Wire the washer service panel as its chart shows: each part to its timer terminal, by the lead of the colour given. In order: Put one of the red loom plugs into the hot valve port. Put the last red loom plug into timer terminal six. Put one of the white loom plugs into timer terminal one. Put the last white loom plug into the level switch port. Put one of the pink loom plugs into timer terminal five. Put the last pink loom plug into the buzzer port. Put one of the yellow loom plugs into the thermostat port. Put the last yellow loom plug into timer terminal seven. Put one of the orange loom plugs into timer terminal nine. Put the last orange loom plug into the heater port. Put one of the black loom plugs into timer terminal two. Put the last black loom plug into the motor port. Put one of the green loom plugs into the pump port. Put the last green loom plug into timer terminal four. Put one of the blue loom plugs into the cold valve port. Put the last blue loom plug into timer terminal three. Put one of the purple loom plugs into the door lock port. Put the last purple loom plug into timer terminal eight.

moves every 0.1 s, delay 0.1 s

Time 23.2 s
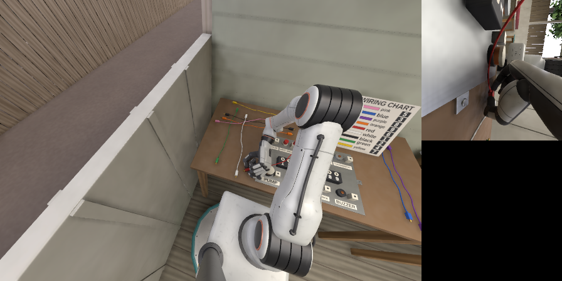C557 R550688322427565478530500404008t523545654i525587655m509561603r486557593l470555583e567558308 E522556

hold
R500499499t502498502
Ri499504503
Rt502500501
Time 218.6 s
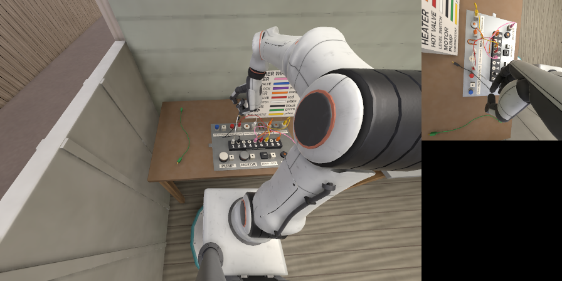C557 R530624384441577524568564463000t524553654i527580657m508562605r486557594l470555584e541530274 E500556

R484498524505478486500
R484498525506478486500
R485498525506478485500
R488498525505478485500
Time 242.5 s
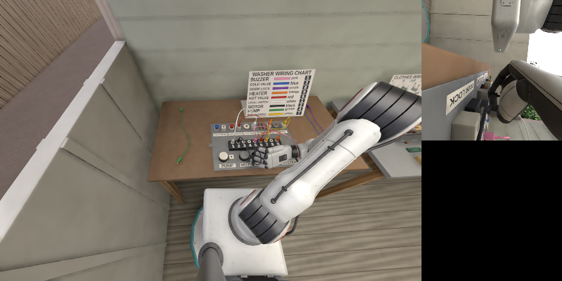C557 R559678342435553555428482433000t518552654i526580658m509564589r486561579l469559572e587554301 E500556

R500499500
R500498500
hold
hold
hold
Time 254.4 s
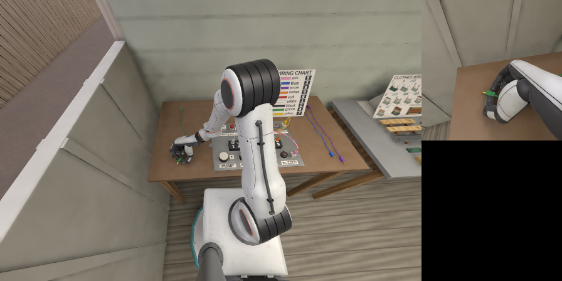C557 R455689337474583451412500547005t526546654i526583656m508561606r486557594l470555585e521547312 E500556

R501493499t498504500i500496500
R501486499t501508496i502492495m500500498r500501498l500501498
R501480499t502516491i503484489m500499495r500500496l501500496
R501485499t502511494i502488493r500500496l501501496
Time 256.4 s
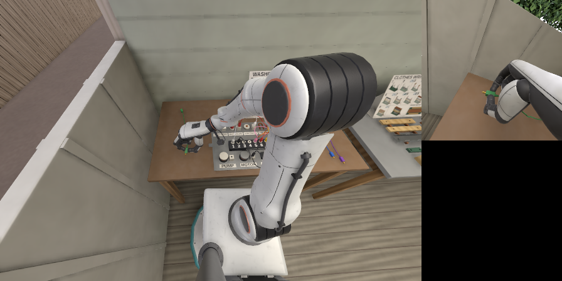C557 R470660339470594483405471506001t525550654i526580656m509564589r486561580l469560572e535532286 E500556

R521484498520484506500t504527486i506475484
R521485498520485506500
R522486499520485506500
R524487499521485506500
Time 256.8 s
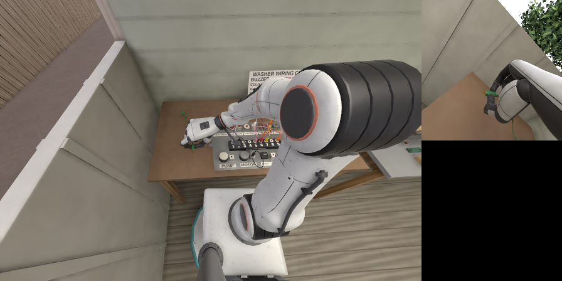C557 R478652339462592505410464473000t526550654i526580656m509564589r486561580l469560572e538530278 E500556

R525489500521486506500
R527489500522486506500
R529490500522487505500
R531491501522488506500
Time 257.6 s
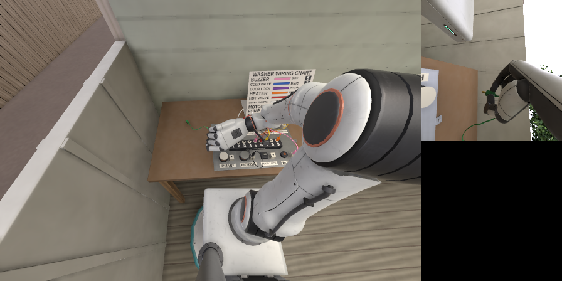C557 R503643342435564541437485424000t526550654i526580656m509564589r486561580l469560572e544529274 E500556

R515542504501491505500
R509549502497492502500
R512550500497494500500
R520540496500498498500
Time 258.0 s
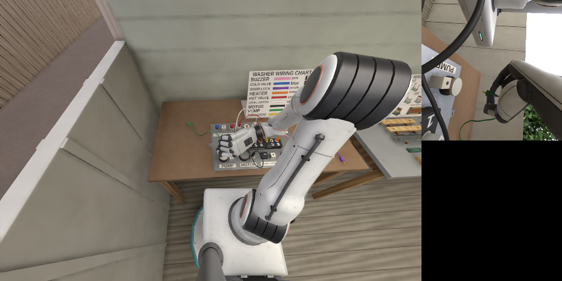C557 R511658343423553536449484415000t526550654i526580656m509564589r486561580l469560572e555538298 E500556

R531523492502504497500
R535509490503507497500
R529502492502507497500
R518501495500505498500
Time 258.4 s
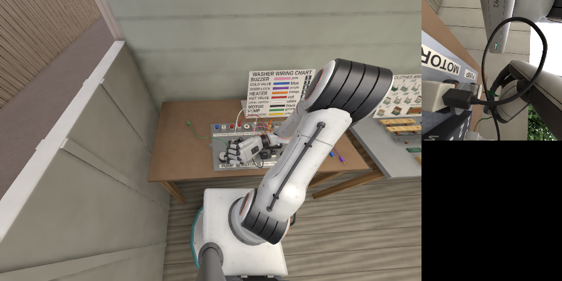C557 R521670341424552538448486416000t526550654i526580656m509564589r486561580l469560572e564544304 E500556

R507500498
Rt503525487i505476485
Rt502521490i504479488m500501499r499502498l500500499
R500500499500500499500t502516492i504483491m500501497r499501497l500501498
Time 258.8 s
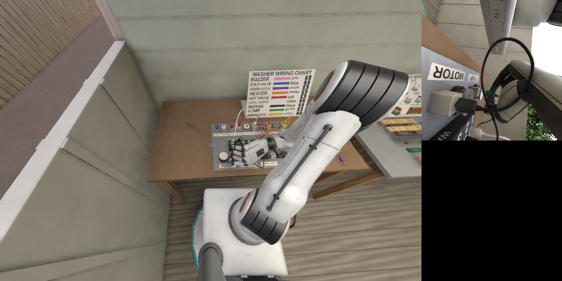C557 R528670340427553543443487419000t526550654i526580656m509564589r486561580l469560572e567543302 E500556

Rt501512494i502487493m500501498r500502498
R500499500m501500500r500501500l501500500
Ri494487492m500499502r500500501l501499501
Rt503512495i500487493
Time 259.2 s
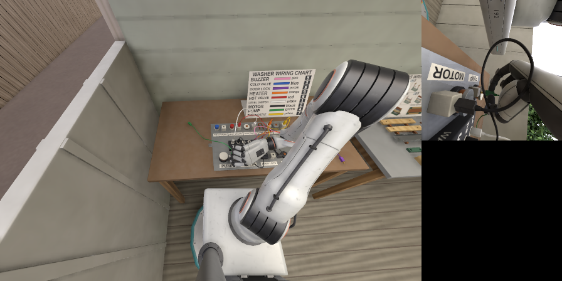C557 R528670340427554543443488419000t525551654i531579657m509565586r486562577l468561570e566543302 E500556

R499500500
hold
hold
hold
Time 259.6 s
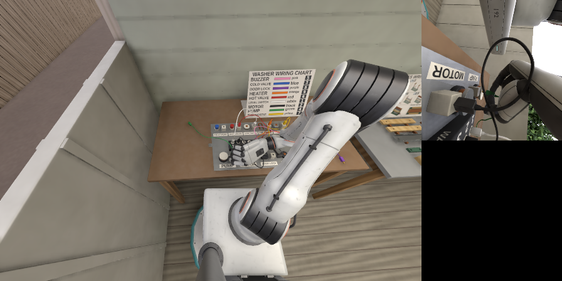C557 R528670340427554543443488419001t525550654i526579657m509564588r486562578l468560571e566543302 E500556

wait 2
R500500499503500498500
R499500499506500496500
R499500498508500495500t503514494m500500501r500500501l501500501
R499500498507500495500t503513494i502488493
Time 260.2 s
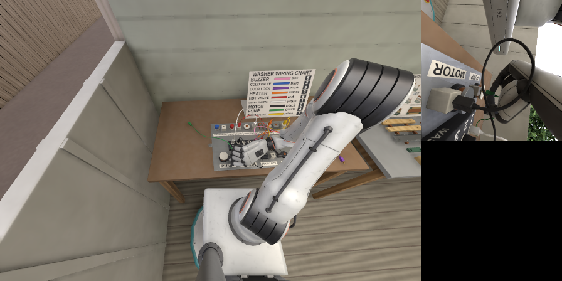C557 R528670340429554546442495418001t525550654i526579657m509564588r486562579l468560571e565542300 E500556

R500499498504500497500t503516493i503486492
Rt503515493r500500499
Rt502513494i502488493
hold
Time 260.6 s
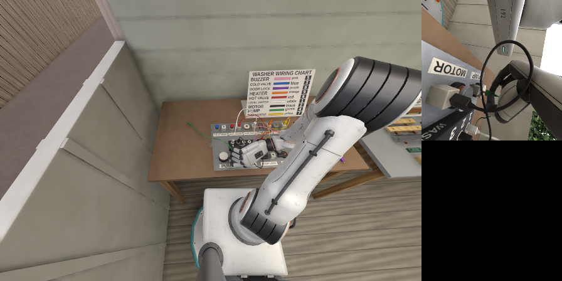C557 R528670340431553549442502418000t526550654i527579657m509564589r486562579l469560572e563539297 E500556

hold
hold
R499500499
hold
hold
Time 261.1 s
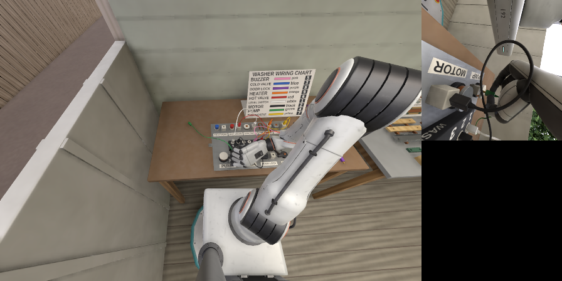C557 R528670340431554549442501418001t525550654i526579657m509564589r486561579l469560572e563539297 E500556

hold
R500502500501500500500
R501503500502500499500
R501503500
R500503499
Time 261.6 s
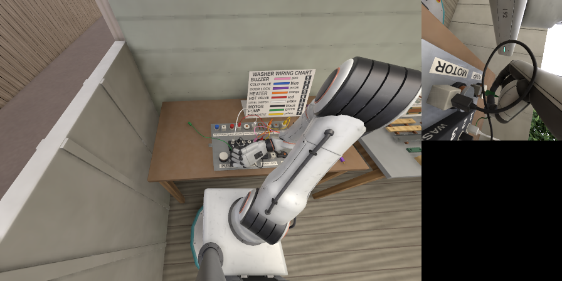C557 R528671340432553550442502418001t525550654i526579657m509564589r486561579l469560572e563540297 E500556

R500505499
R500506500
hold
Rt504515493i503485491r499500500
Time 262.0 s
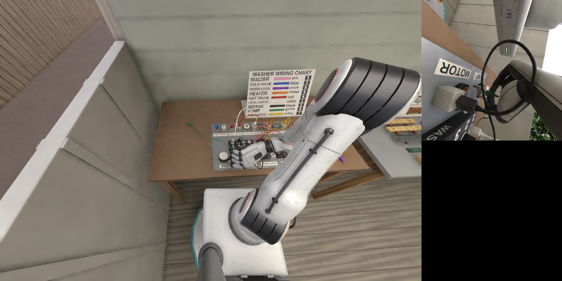C557 R528673340432553550442503418001t525550654i526579657m509564589r486561579l469560572e564541299 E500556

R500501500t504518492i504483490
Rt504521490i504480488
Rt504523488i505478486
Rt504526486i505476484
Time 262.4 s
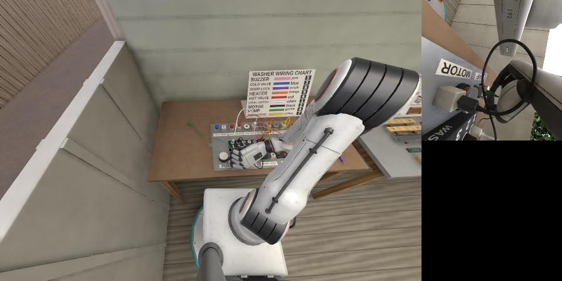C557 R528674340432553550442503418000t526550654i526579657m509564589r485561579l469560572e564541299 E500556

Rt504527485i505475483
Rt503523488i505478486m500500499
Rt502518491i503482489m500501498r500501498l500500499
Rt502514493i503486492l500501498
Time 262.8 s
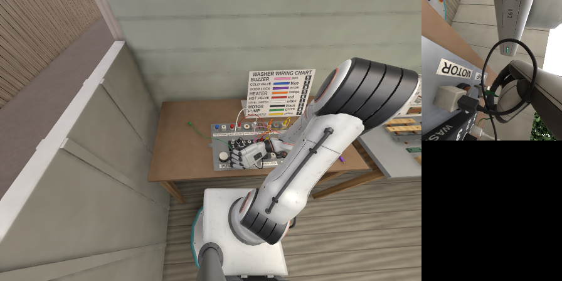C557 R528674340432553550442503418000t527550654i526579656m509564589r485561579l469560572e564541299 E500556

Rt502513494l500500499
Rt502514494i499484491m500500501r500500501l501500501
Ri501485492
Rt502512495i502488493
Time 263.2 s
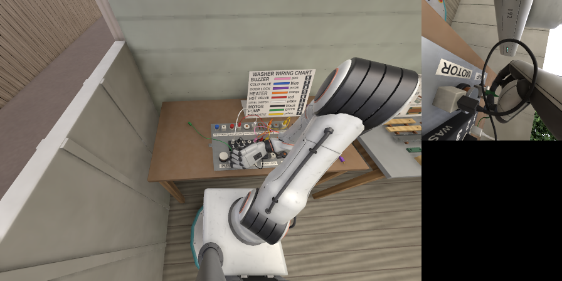C557 R528674340432553550442503418001t527550654i527579657m509565587r485562578l468560571e564541299 E500556

hold
Rm500499501
R500503500
R500507501
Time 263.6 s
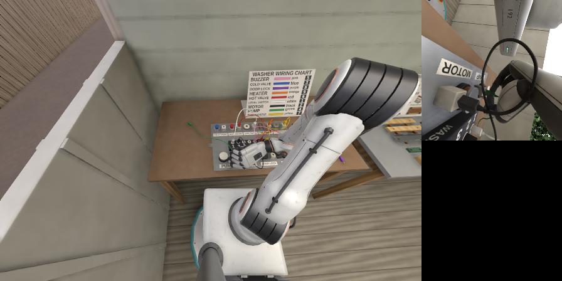C557 R528674340432553550442503418001t527550655i526579656m509565588r486562579l468560572e564541299 E500556

R500509502t502515493i503485492l501499500
R500510503t503518492i504483490
R500507503t502520490i504480488
R500505503t503523488i505478486
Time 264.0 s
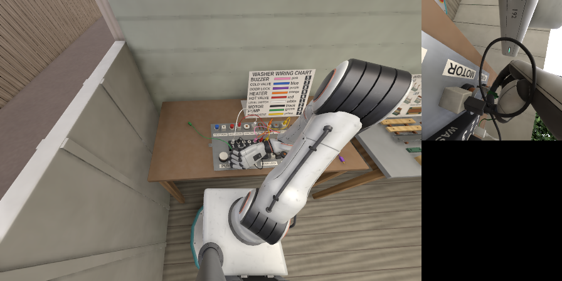C557 R528677341432553550442503418000t527550654i526580656m509564589r486562579l469559572e566543301 E500556

Rt503525487i505476485
Rt502527485i506475484
R500504503
hold
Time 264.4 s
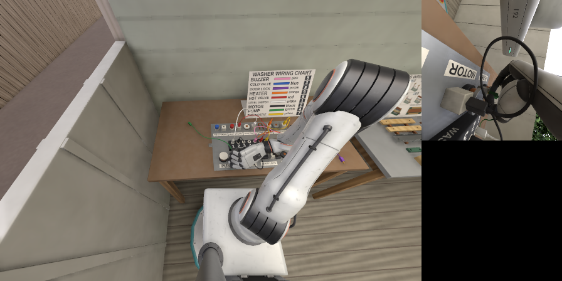C557 R528677341432554550442503418000t526550654i526580656m509564589r486562579l469559572e566543302 E500556

hold
hold
hold
hold
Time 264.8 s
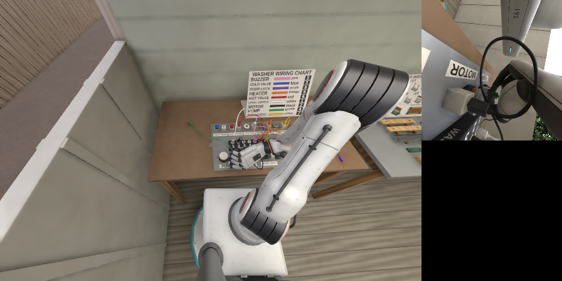C557 R528677341432554550442503418000t526551654i526580656m509564589r486562579l469559572e566543302 E500556

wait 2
R500500501
R500498499
R500497499
R500496499
hold
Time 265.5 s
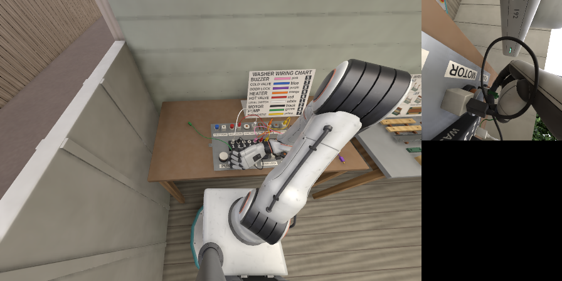C557 R528677340432554550442503419000t526550655i526579656m509564589r486562579l469559572e566543301 E500556

hold
hold
R500501501
R500503502
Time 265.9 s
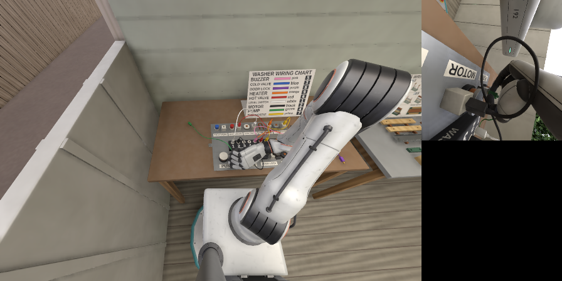C557 R528677340432553550442503418000t527550655i526579656m509564589r486562579l469559572e566543301 E500556

R500505503
R500506503
hold
hold
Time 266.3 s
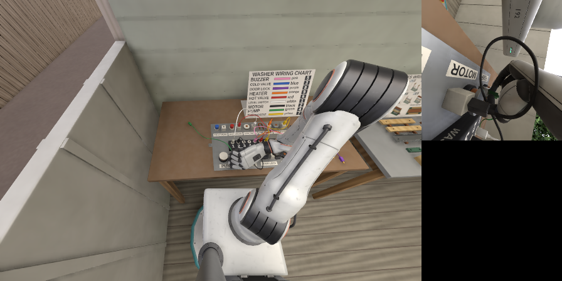C557 R528678341432553550443503418000t525551654i526580656m509564589r486562579l469559572e566543303 E500556

R499501501t502520490i504480489
R500499499t500507497i501493497
R500498499t500499500i500501500
hold
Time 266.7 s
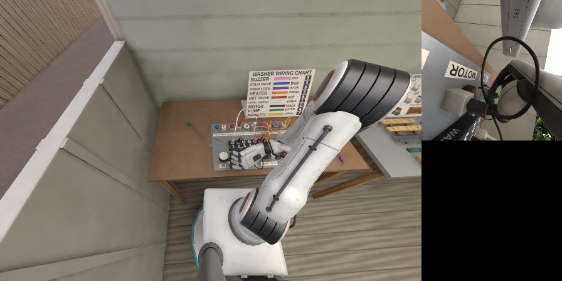C557 R528677340432554550442503418000t526550655i526580657m509564589r486562579l469559572e566543301 E500556

Rt500498500i500502500
Rt500498500i500502500
Rt499494500i499507500m500499503r500499502l500499502
Rt498489500i498512499m500499508r500500505l501496504
Rt498489501i498512500m500498510r500499506l500499506
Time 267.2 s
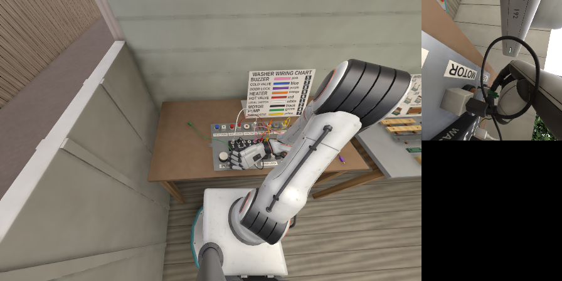C557 R528677340432553550442503418007t526546655i525585657m509564590r486561580l469559572e566543301 E500556

Rt499494500i499507500m500499510r500497509l501499504
Rm500500507r500497507l501499507
Rm500500505r500499503
R501498498r500500503l501499505
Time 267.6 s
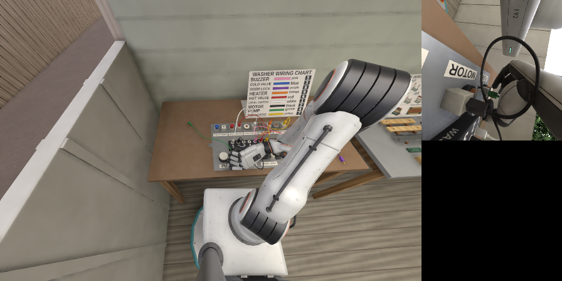C557 R528677340432553550442503418022t524536655i524596657m509562603r486558590l469556581e566543301 E500556

R505489495499503502500
R508477493498505502500
R506464494r500499502
R500455499501500500500r500499501
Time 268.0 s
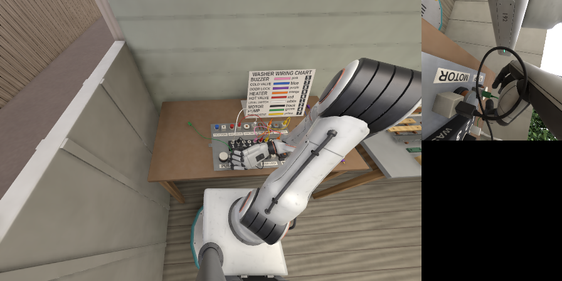C557 R530670338433553552439501421021t524536655i524596657m509561605r486558593l470555584e565540296 E500556

R493451504505498497500
R489450508508496495500
R481450515512495493500m500500501
R473453523515494492500
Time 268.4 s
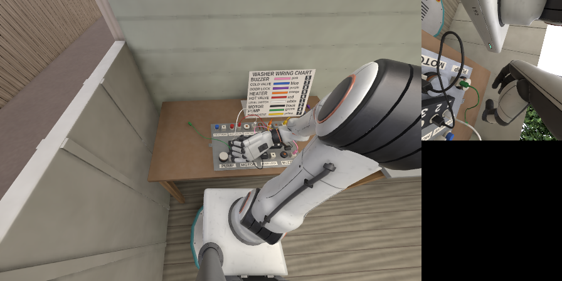C557 R528651340435554554441509420021t524536655i524596657m509561605r486557594l470555584e550531277 E500556

R465465532512494495500
R460480541507495499500
R458492547502496502500
R458498548
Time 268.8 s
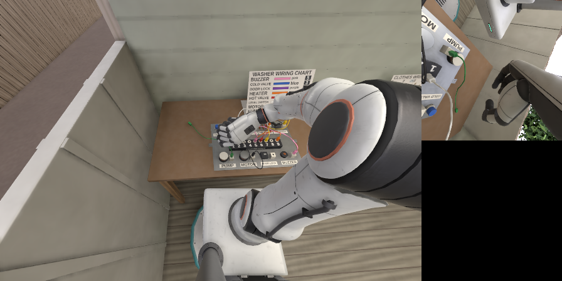C557 R512636357436552557449527418021t524536655i524596657m509561606r486557594l470555584e542529266 E500556

R457501548499501503500
R456501546499503503500
R455501547499504504500
R456501546500505504500
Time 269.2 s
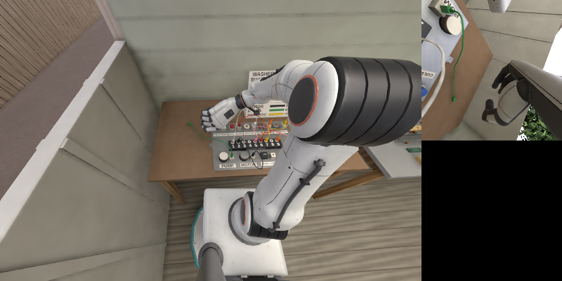C557 R492637377435552556448523418021t524536655i524596657m509561606r486557594l470555584e542531283 E500556

R457504546499506503500
R457509545498506503500
R462522540496507503500
R467536534493509503500
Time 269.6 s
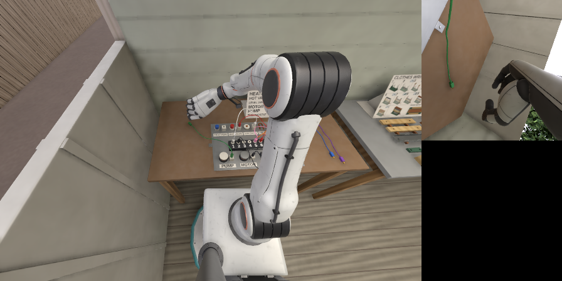C557 R476639395438552559441519421021t524536655i524596657m509561606r486557594l470555584e538537299 E500556

R476548525490509503500
R484555517489509502500
R490554510490508501500
R494549505492507500500
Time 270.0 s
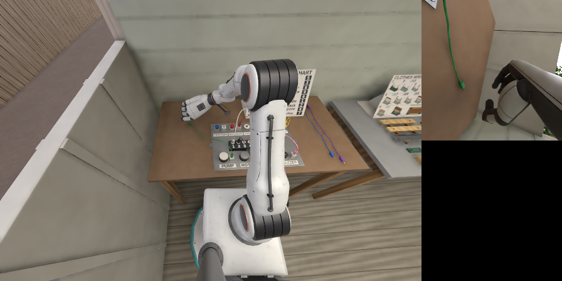C557 R464663407445561557430504428021t524536655i524596657m509561606r486557594l470555584e532549317 E500556

R498540501496504499500
R501530498499502500500
R502518497
R502507498
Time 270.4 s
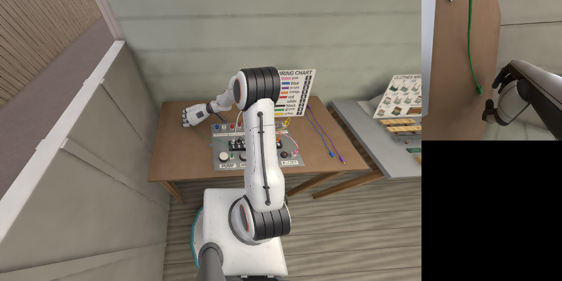C557 R464679408448564556427500432021t524536655i524596657m509561606r486557594l470555584e530558326 E500556

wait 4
R501499499
R502498499
hold
hold
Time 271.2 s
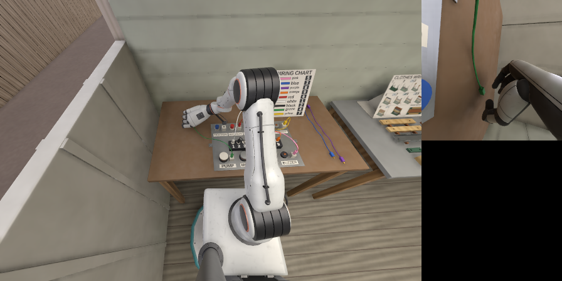C557 R464680408448564556427500432021t524536655i524596657m509561606r486557594l470555584e530559326 E500556

hold
R500506498t500504500i500496500
R499513497t501505500i501495500
R499516498i501495500
R500514499t500503500i500495500
